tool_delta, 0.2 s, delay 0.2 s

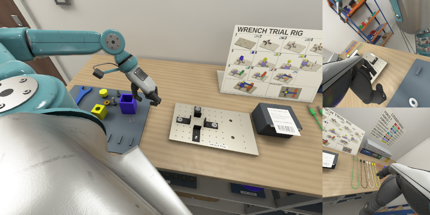R 548 172 21, 0 100 1, 76 0 64, 96, tips 15 -12 123, 21 106 124, 4 106 125. L -55 400 360, 0 100 0, -91 -1 42, 19, tips 17 -23 106, 17 -71 108, 7 -44 75. Base. Head 50 50. Camera 517, 0 76 65, 100 0 0

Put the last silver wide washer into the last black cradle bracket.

R500500500500500500500t500500500m500500500 L523555521500501446501t500501500i500500500m500500500 B500500500 E499500
